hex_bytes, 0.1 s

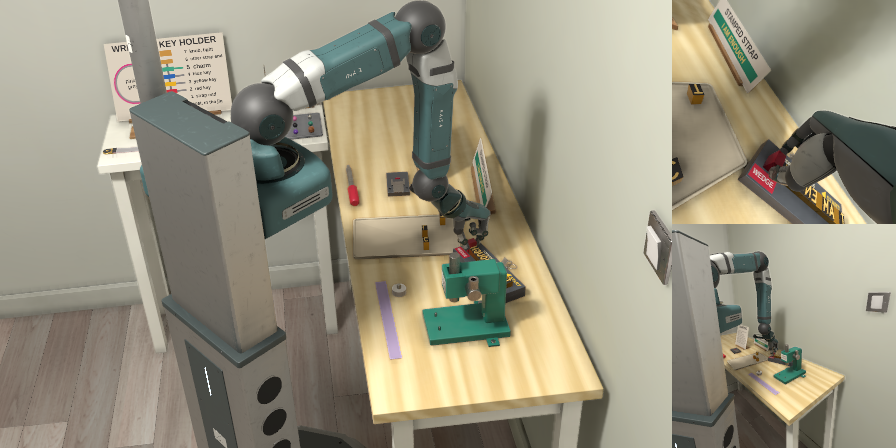R 228 1224 1644, 1 100 0, 91 0 41, 7, tips 14 32 124, 16 62 125, 6 45 63. Base. Camera 1275, -4 57 82, 100 7 0

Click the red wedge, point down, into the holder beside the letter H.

800800800800800800FFF7BB6BB8797C7946892800800800800800800
